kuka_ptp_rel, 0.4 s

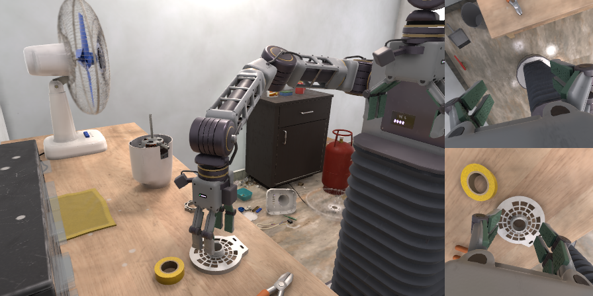R joints 101 10 -119 53 -65 75 98, 721 -71 60, 0 0 -100, -87 -49 0, 75. L joints 120 47 -90 114 -62 101 -110, 437 137 322, -1 0 -100, 0 -100 0, 112. Torso joints 337. Camera 1003 439 490, -48 -80 -36, -86 51 0

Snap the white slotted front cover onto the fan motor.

R: PTP_REL {A1 -0.88, A2 0.10, A3 -0.32, A4 0.49, A5 -0.46, A6 -1.07, A7 0.40}
R: GRIP(51.4)
